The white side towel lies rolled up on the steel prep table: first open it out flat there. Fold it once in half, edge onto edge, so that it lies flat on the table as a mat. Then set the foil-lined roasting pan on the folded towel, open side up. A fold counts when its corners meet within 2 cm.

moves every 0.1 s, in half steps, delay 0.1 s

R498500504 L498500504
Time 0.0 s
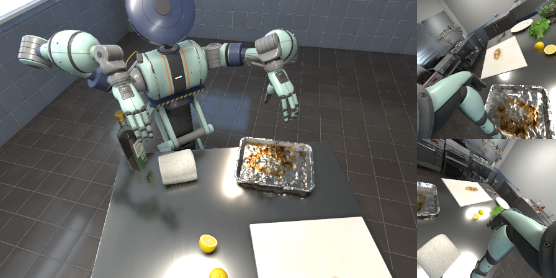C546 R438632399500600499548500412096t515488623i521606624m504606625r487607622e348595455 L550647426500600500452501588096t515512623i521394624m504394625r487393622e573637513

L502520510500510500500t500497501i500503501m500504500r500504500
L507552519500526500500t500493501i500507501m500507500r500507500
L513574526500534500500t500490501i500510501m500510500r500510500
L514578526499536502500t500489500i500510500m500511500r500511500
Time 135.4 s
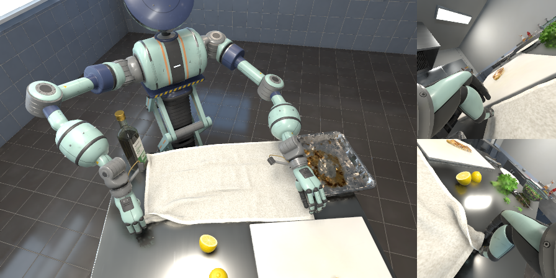C546 R429702352496600509541509409029t515524624i521570625m504567625r488567622e359617419 L572700359516584448476554580032t515477624i521430626m504429625r487431622e555664488

R502494496 L493492506502502501500r500498500
R496472498498494499500 L486476511508508497500t500499500i500501500
R491448500496488498500 L477458520514514493500t500499500
R491442505495482498500 L476456529516518490500
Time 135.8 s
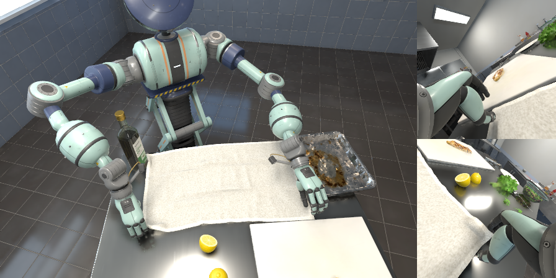C546 R429698350496600508544508410034t515522624i521571625m504571625r488571622e358616420 L571696359516586451480552583035t515478624i521428625m504428625r488428622e557658489

R493448510495476498500 L477466531517520488500
R495458511495472496500 L478474529516522485500
R496464509494470495500 L477476527516524485500
R497466512494470495500 L477478527516522485500
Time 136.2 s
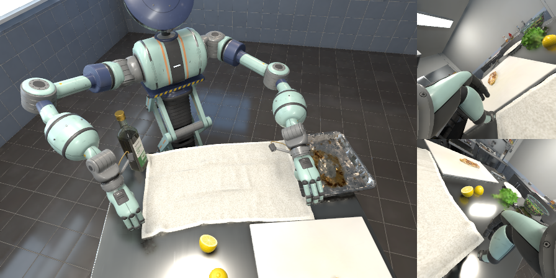C546 R428688352498600503560503420034t515522624i521571625m504571625r488571622e351617424 L568689364518589458499543590034t515478624i521428625m504428625r488428622e561648491

R496468514495470498500 L479478528516520485500
R496478509496482498500 L484484521510514492500
hold
hold
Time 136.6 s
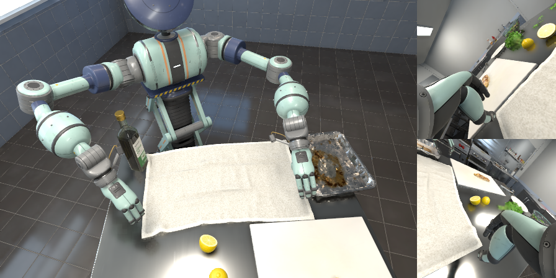C546 R428682353500600499573499432034t515522624i521571625m504571625r488571622e348619425 L565685368521591464514534593034t515478624i521428625m504428625r488428622e562644492

hold
hold
hold
R499498508
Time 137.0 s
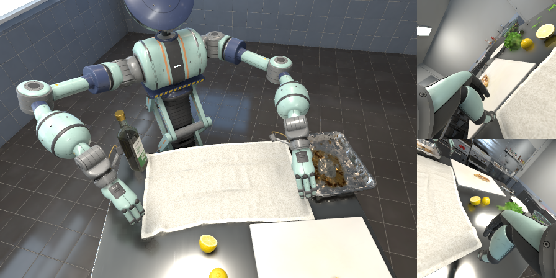C546 R428683352500600499573499431034t515522624i521571625m504571625r488571622e348619425 L565685367520591464514534593034t515478624i521428625m504428625r488428622e562645492

R499498508
hold
hold
R503508497499514502500 L497504501500508485500
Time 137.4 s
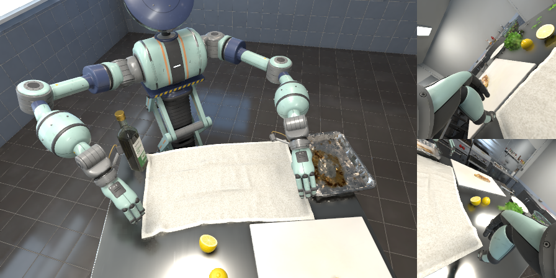C546 R428683353500600499573499431034t515522624i521571625m504571625r488571622e348619425 L565685367520591464514534593034t515478624i521428625m504428625r488428622e562645492

R510518492499528502500 L501512494500516471500
R514520489497532503500 L502516490500520467500
R513520486497534503500 L504516491500520467500
R513522486497534503500 L504516491500520467500
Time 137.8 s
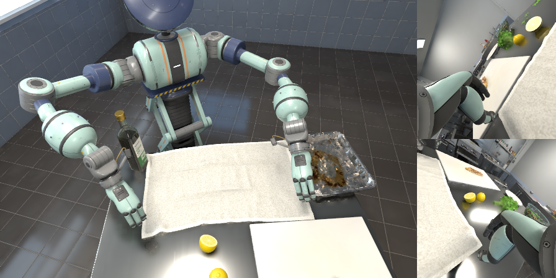C546 R430686351499600498560499420034t515522624i521571625m504571625r488571622e353615424 L567688365532587461528530591034t515478624i521428625m504428625r488428622e560646490

R512522488497534501500 L502514492500518467500
R514520489497534501500 L501514494500518467500
R512522488497532503500 L500516496499520469500
R509528491497526503500 L501522498499516473500
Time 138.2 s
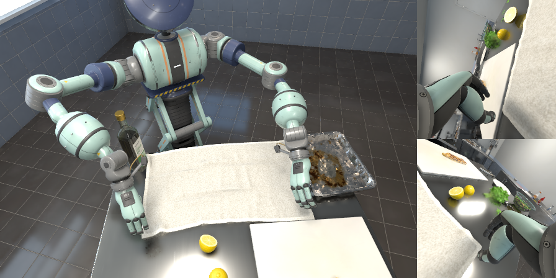C546 R434692346496600497535498406034t515522624i521571625m504571625r488571622e365611419 L570692360548575455550519584034t515478624i521428625m504428625r488428622e555649485

R506534496497518501500 L499528502501512478500
R502540501 L494536508501508487500
R498540504500502500500 L490538513
R496526505 L491524516
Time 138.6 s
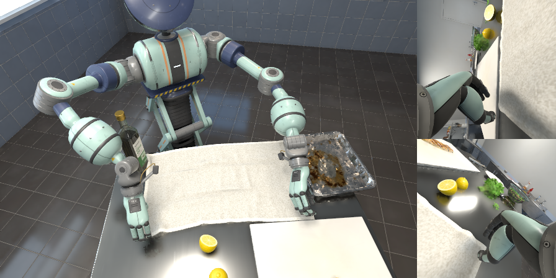C546 R436700345495600496524497403034t515522624i521571625m504571625r488571622e370614416 L571700358553569451559512580034t515478624i521428625m504428625r488428622e552654483

hold
hold
hold
hold
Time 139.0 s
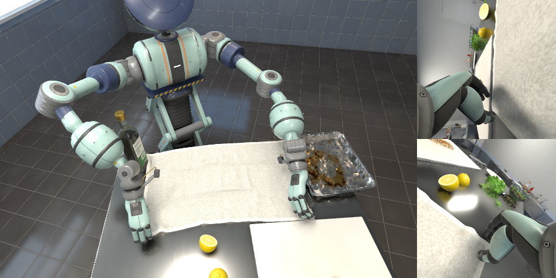C546 R436702345495600496524497403034t515522624i521571625m504571625r488571622e370614416 L571702358553569451559512580034t515478624i521428625m504428625r488428622e551655483

hold
R497498501
R497498501
hold
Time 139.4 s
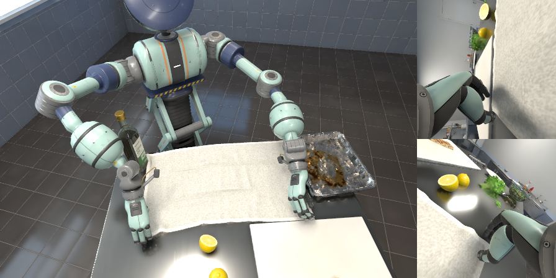C546 R436702344495600496524497403034t515522624i521571625m504571625r488571622e370614415 L571702358553569451559512580034t515478624i521428625m504428625r488428622e551655483

hold
L491498516
L491506516
L491510516
L490506513
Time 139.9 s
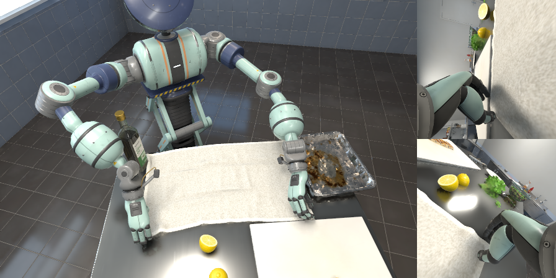C546 R436702344495600496524497403034t515522624i521571625m504571625r488571622e370614415 L571704358553569451559512580034t515478624i521428625m504428625r488428622e551657482

L489500515
L490502517
hold
hold
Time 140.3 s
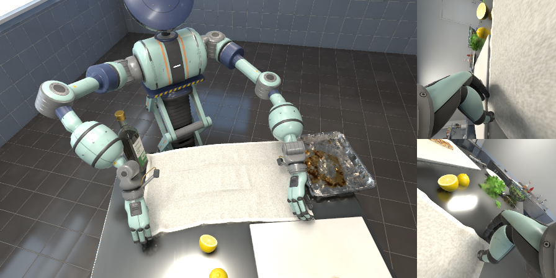C546 R435702344495600496524497403034t515522624i521571625m504571625r488571622e371614415 L571705358553569450559512580034t513477624i521429625m504428625r488428622e550657482

Lt502499500i500501500m500501500r500502500
L491500516t502496500i500504500m500505500r500505500
L491502516r500505500
Lt502496500i500504500m500505500r500506500
Lt502496500i500504500m500505500r500506500
L493502516i501505500m500505500r500506500
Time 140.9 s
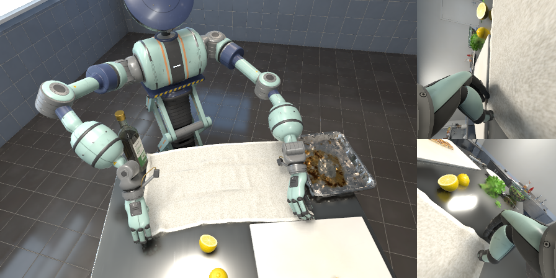C546 R435702344495600496524497403034t515522624i521571625m504571625r488571622e371614415 L571705358553569450559512580026t513474624i520432625m504434625r488434622e550657482

Lt501496500m500505500r500506500
Lt501496500i501505500m500505500r500506500
L492504518t501496500i500505500m500505500r500506500
Lt501496500i500506500m500505500r500506500
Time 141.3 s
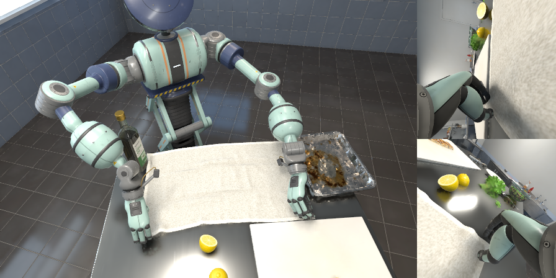C546 R435702344495600496524497403034t515522624i521571625m504571625r488571622e371614415 L571705358553569450559512580017t514470624i521436626m504440625r488442622e550658482

L492504518t501496500i500506500m500505500r500506500
Lt501496500i500507499m500505500r500506500
Lt501496500i501508499m500505500r500506500
Lt501496500i501508499m500505500r500505499
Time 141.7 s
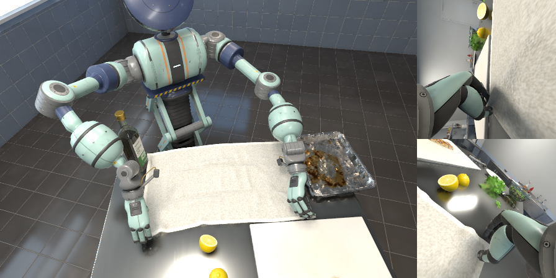C546 R435702344495600496524497403034t515522624i521571625m504571625r488571622e371614415 L571705358553569450559513580007t514465624i520441626m504446625r488449622e550658482

Lt500496500m500505500
Lt500495500i500502499m500506499
Lt500494500m500505499
Lt500493499
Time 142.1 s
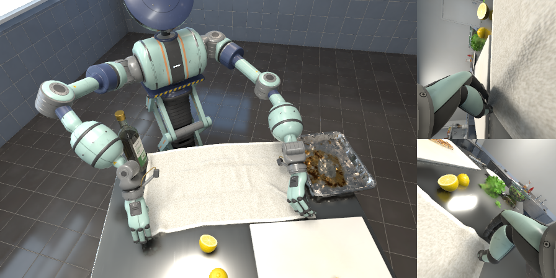C546 R435702344495600496524497403034t515522624i521571625m504571625r488571622e371614415 L571705358553569450559513580002t515464625i521444626m504450626r487453621e550657482

Lt501491497i500505499m501504498
L493504516t503478492i500513496m501508496
Lt504467484i499520492m502512493
L492504518t505464482i499521491m501513493
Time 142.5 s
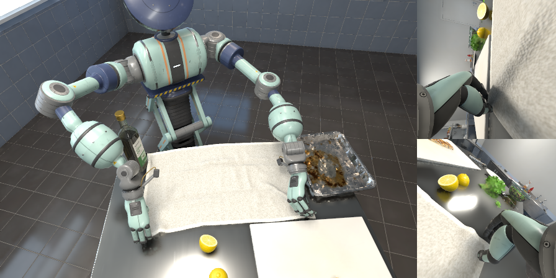C546 R435702344495600496524497403034t515522624i521571625m504571625r488571622e371614415 L571705357553569450559513580000t515462625i521445626m503450626r487453621e550658482

hold
hold
hold
hold
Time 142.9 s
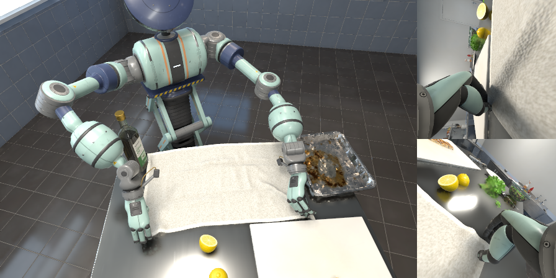C546 R435702344495600496524497403034t515522624i521571625m504571625r488571622e371614415 L571705358553569450559512580000t514460625i519445626m506458623r487453621e550657482

R498508504
R498516504
R499514502
R499508502
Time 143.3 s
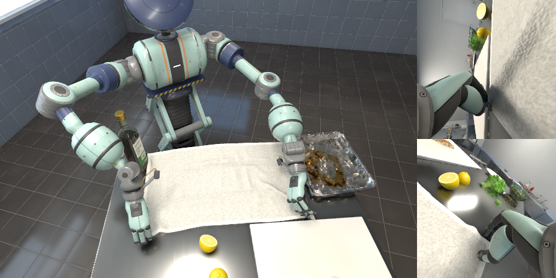C546 R436704344495600496524497403034t515522624i521571625m504571625r488571622e371615415 L571705358553569450559512580000t514460625i519445626m506458623r487453621e550657482

R497508503t500501500
R497508503
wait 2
Rt500503500i500496500m500497500r500496500
Rt500504500i500495500m500495500r500494500
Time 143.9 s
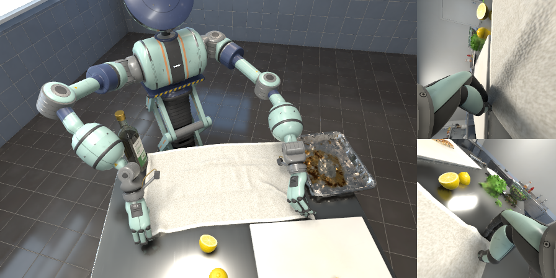C546 R436704344495600496524497403033t515522624i521570625m504571625r488570622e371615415 L571705358553569450559512580000t514460625i519445626m506458623r487453621e550658482

Ri500495500
Rt500504500i500495500m500495500r500494500
Ri500495500m500495500r500494500
Rt501504500i500495500m500495500r500494500
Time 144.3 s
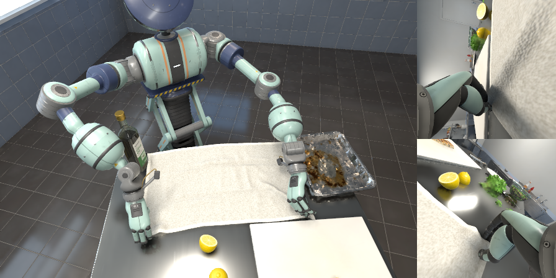C546 R436704344495600496524497403025t514525624i521564626m504565625r488564622e371615415 L571705358553569450559512580000t514460625i519445626m506458623r487453621e550658482

Rt501504500i500494500m500495500r500494500
Rt501504500i500494500m500495500r500494500
Rt501504500i500494500m500495500r500494500
Rt501505500i500494500m500495500r500494499
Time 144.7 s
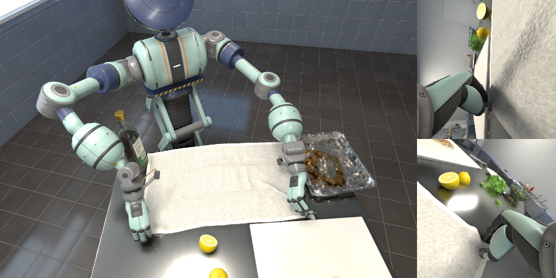C546 R436704344495600496524497403014t514528624i521557626m504558625r487555622e371615415 L571705358553569450559512580000t514460625i519445626m506458623r487453621e550658482

Rt501505500i500494500m500495500r500494499
Rt500505500i500494499m500495500r500494500
Rt500505500i500493498m500495500
Rt500506500m500495500r500497500
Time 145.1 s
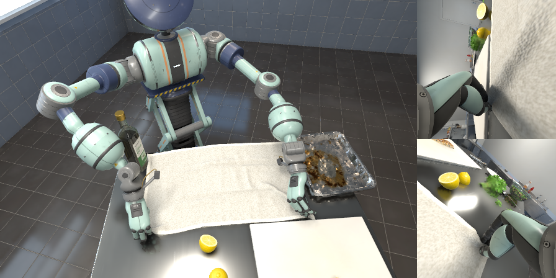C546 R436704344495600496524497403005t514532625i521551626m504552626r487548622e371615415 L571705358553569450559512580000t514460625i519445626m506458623r487453621e550658482

Rt501501500m500494500
R497508503t501510497i499495498m500497498
Rt503523492i498488495m501493496
Rt504535485i497481491m501491494
Rt505536484i498479490m501489494
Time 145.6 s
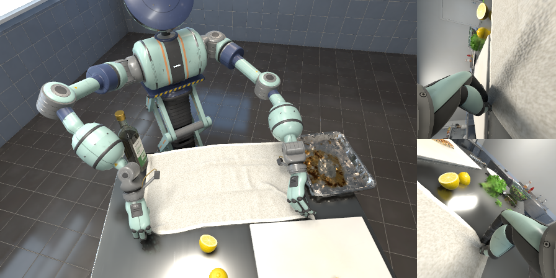C546 R436704344495600496524497403002t514533624i521550625m504550626r487547622e371615415 L571705358553569450559512580000t514460625i519445626m506458623r487453621e550658482

hold
Rt505535484
Rt505536483i497479489m503490495
Rm503489495
R497496503501498498500i497478489 L492490514500498500500
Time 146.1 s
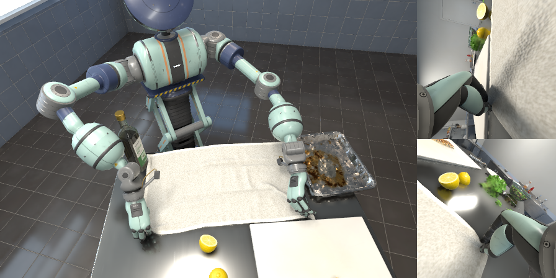C546 R436704344495600496524497403000t515535625i522550625m502549625r487547622e371615415 L571705358553569450559512580000t514460625i519445626m506458623r487453621e550658482

R496476505501494498500 L491472511501494503500
R493456506500488496500m503490494 L489452510500492504500
R492444507500482496500t504536483m503489494 L486438511498490505500
R491442509500476496500 L486434511498490505500
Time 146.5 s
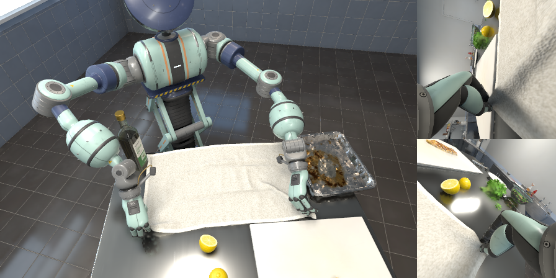C546 R435696345498600496533497406000t516535625i522550626m504548626r487547622e366613418 L571698357553571453555514583000t514460625i519445626m506458623r487453621e552653482

R490440508502474495500 L485432509498488505500
R491454505502478495500 L488448508499490506500e477478478
R497478503 L490474508
R498496504
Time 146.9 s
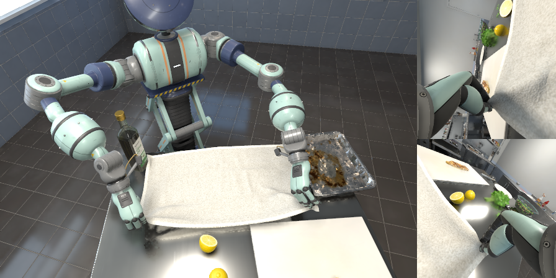C546 R434687345502600497546496411000t516535625i522550626m505549626r487547622e360611421 L570687357553572456549517586000t514460625i519445626m506458623r487453621e552647482

hold
hold
hold
hold
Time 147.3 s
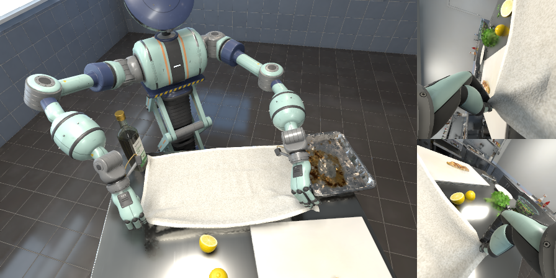C546 R434687345502600497546496411000t516535625i522550626m505549626r487547622e360611421 L570687356553572456549517586000t514460625i519445626m506458623r487453621e552646482

R498500505
R498500505
hold
hold
hold
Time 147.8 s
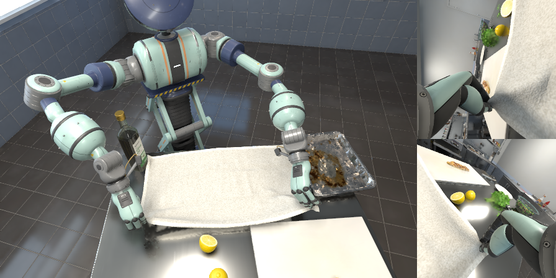C546 R434687345502600497546497411000t516535625i522550626m505549626r487547622e360611421 L570687356553572456549517586000t514460625i519445626m506458623r487453621e552646482

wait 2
R494466508498486499500 L492468512497494503500
R490432513496470498500 L491438509494490508500
R484418515495466498500 L491424509494490508500
R484422515495466496500 L489428510494490508500
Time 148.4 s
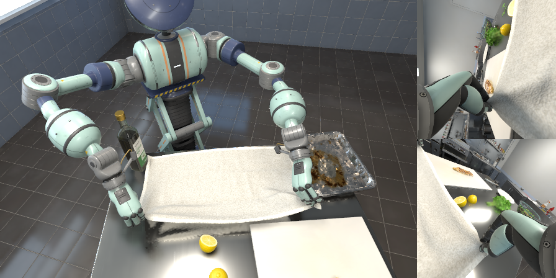C546 R433678347503600496559495419000t516535625i522550626m505549626r487547622e353612424 L570679356552573456544521587000t514460625i519445626m506458623r487453621e552642482

R489426515495464496500 L491428509494490508500
R492432514497464497500 L495432506493490510500e474478479
R492436514497464497500 L495432506493492510500e473474483
R491440516497464497500 L491428509493492510500
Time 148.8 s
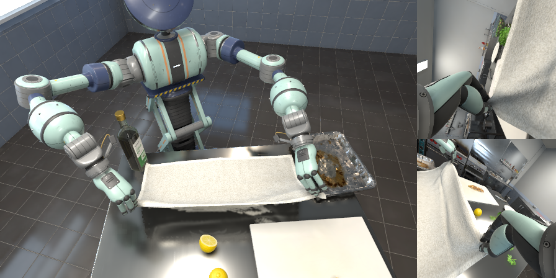C546 R431663349508600494578490438000t517536625i522551626m505548626r487547622e348615427 L569664355550575456536528589000t514460625i519445626m506458623r487453621e552634482

R490440517495464496500 L491426511493492510500
R493446516497466497500 L492434512493492510500
R495468511499478497500 L494462513
R499488506
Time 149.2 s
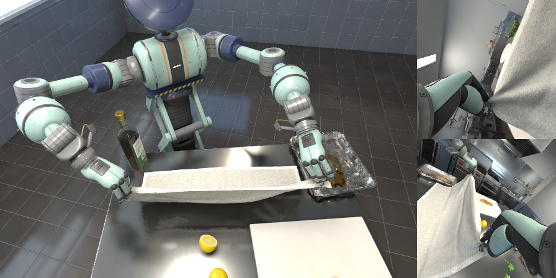C546 R430651352513599495591486460000t518536625i522551626m505548626r487547622e348616426 L568650356546577455529534589000t514460625i519445626m506458623r487453621e551628483

L496500509
hold
hold
hold
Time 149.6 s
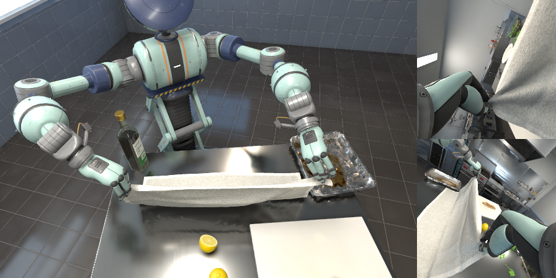C546 R430650352513599495591486461000t518536625i522551626m505548626r487547622e348617426 L569650356546577456529534589000t514460625i519445626m506458623r487453621e551628483

L493498510
hold
hold
hold
hold
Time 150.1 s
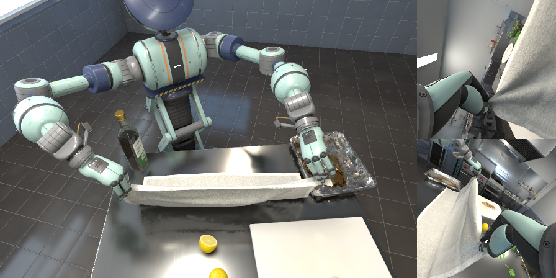C546 R430650352513599495591486461000t518536625i522551626m505548626r487547622e348616426 L568650356546577455529534589000t514460625i519445626m506458623r487453621e551628483

hold
hold
hold
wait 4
R495526511498484499500 L496524509496496505500
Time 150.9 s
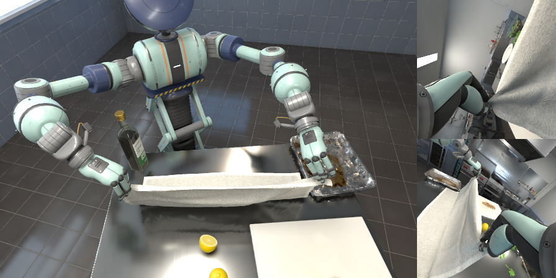C546 R430650352513599495591486461000t518536625i522551626m505548626r487547622e348616426 L568650356546577455529534589000t514460625i519445626m506458623r487453621e551628483

R492552518499470497500e521520479 L496550509493494510500
R489562519500464496500 L498560510494494513500i500521490
R490558522500464496500 L499556513492496512500
R490554531499468497500e520520480 L497556521492496512500
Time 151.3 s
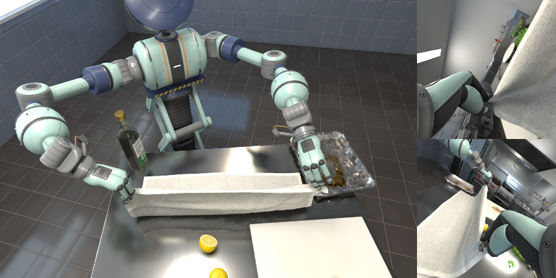C546 R429663355516599498598483485000t518536625i522552626m505548626r487547622e347623425 L569662356542578453522541588000t516460625i522445626m506458623r487453621e555635484

R492548541499470497500e518512484 L496554529492498512500
R494544546499472497500e518510484 L496550538491498511500
R494544548501472498500e517510486 L496550542491498509500
R492544547502472496500t501535483e517510486 L496550542491500509500
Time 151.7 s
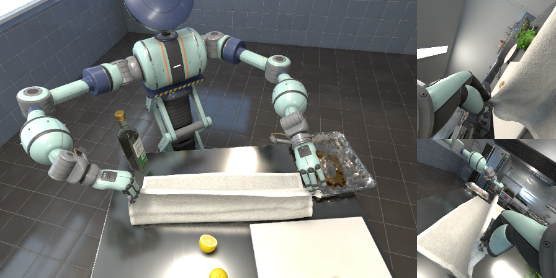C546 R428674364519598501598481507000t519536625i522552626m505548626r487547622e345626425 L568673361536578448517549586000t516460625i522445626m506458623r487453621e562645491

R492542547502474496500 L499548541491500509500
R493538545500484500500 L499546541494500508500
R493534543500494500500e510498492 L498540539495500506500
R494534541e507498494 L499538537496500505500
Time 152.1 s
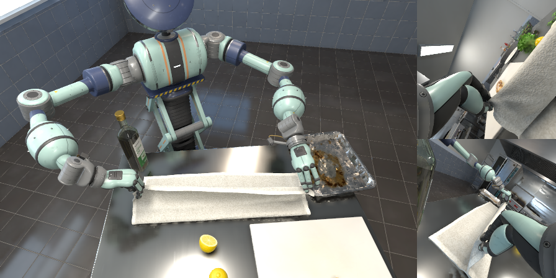C546 R428683373520598504596479520000t519537625i522552626m505547626r487547622e342628427 L568682369531577444514555582000t516460624i523445626m506458623r487453621e567656500

R495530540e505508494 L498536534494500504500
R493532539 L498534534494500504500
R494532537 L499534535496500505500
R494530537 L498534532497500503500i497521490
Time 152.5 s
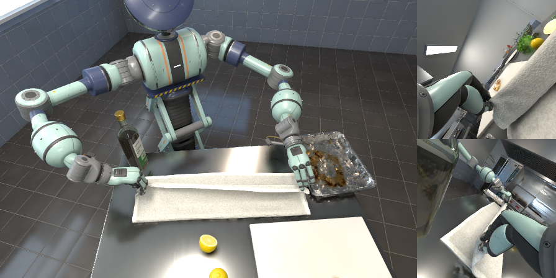C546 R428690380521598504596479520000t519537625i522552626m505547626r487547622e339630429 L568689374529575441513558580000t516459624i523445626m506458623r487453621e569663506

R495530540e510494492 L500534533497500503500
R493532539 L498534534496500505500
R495528535 L499530530494500504500
R494516523 L500520520
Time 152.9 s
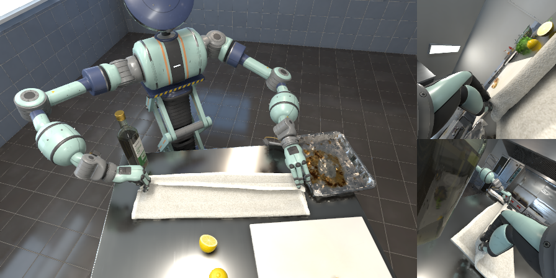C546 R427698388521598504596479520000t519537625i522552626m505547626r487547622e335632432 L568697382526574437511562578000t515459624i521445626m506458623r487453621e570674515

R495504511 L500506509500500500500
R496498505
hold
hold
hold
